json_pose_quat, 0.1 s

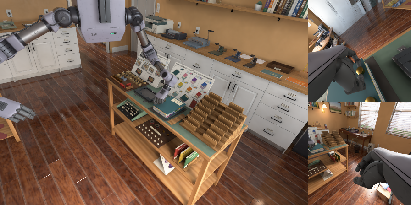R 421 -479 308, -19 49 -85, 81 57 15, 14, tips 15 32 125, 22 62 125, 5 61 126, -11 40 66, -27 37 60. L 289 334 51, 0 0 -100, -24 97 0, 10, tips 16 -28 109, 22 -61 110, 5 -45 63, -12 -42 56, -28 -39 52. Base. Camera 1247 -357 867, -68 46 -56, 51 86 8
{"right": {"position": [0.421, -0.479, 0.308], "rotation": [0.201, -0.427, -0.862, -0.186], "gripper": 0.014, "thumb": [0.015, 0.032, 0.125], "index": [0.022, 0.062, 0.125], "middle": [0.005, 0.061, 0.126], "ring": [-0.011, 0.040, 0.066], "little": [-0.027, 0.037, 0.060]}, "left": {"position": [0.289, 0.334, 0.051], "rotation": [0.001, -0.119, 0.993, 0.002], "gripper": 0.010, "thumb": [0.016, -0.028, 0.109], "index": [0.022, -0.061, 0.110], "middle": [0.005, -0.045, 0.063], "ring": [-0.012, -0.042, 0.056], "little": [-0.028, -0.039, 0.052]}, "base": [0.000, 0.000, 0.000]}

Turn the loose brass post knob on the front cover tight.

{"right": {"position": [0.420, -0.479, 0.307], "index": [0.022, 0.062, 0.126], "ring": [-0.012, 0.040, 0.066]}, "left": {"position": [0.286, 0.335, 0.052], "rotation": [0.000, -0.360, 0.933, 0.002], "gripper": 0.016, "thumb": [0.016, -0.023, 0.109], "index": [0.023, -0.066, 0.109], "little": [-0.028, -0.039, 0.051]}}
